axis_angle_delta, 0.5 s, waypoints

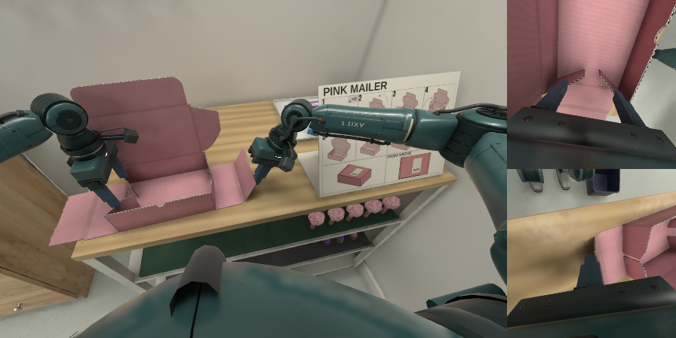R 455 -96 918, -3 44 -90, -5 90 44, 0. L 479 256 942, -1 0 -100, -100 -3 1, 84. Base. Head -11 47. Camera 104 -17 1344, 67 -14 -73, -20 -98 0

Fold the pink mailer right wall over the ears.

right position: 0.0 2.0 -1.4; rotation: 0.84 0.49 -0.22 0.3; gripper: 0.0
left position: 0.2 -0.1 -1.7; rotation: -0.29 -0.43 0.85 0.8; gripper: 8.3
base: 0.0 0.0 0.1
